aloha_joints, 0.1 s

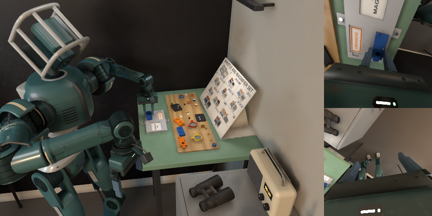R joints 110 43 -96 89 -75 98 -133, 495 -223 260, 0 0 -100, 0 -100 0, 110. L joints 117 127 -129 135 66 -89 -45, 197 436 30, 0 1 -100, -85 -52 0, 31. Torso joints 465. Base. Camera 871 -718 904, -38 75 -54, 90 43 -4
[2.036, 2.214, -2.255, 2.350, 1.160, -1.555, -0.785, 0.28, 1.928, 0.746, -1.683, 1.555, -1.311, 1.706, -2.329, 1.00, 0.465, 0.000, 0.000, 0.000]

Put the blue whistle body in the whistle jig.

[2.034, 2.212, -2.265, 2.346, 1.154, -1.545, -0.784, 0.00, 1.928, 0.746, -1.683, 1.556, -1.311, 1.706, -2.329, 1.00, 0.465, 0.000, 0.000, 0.000]
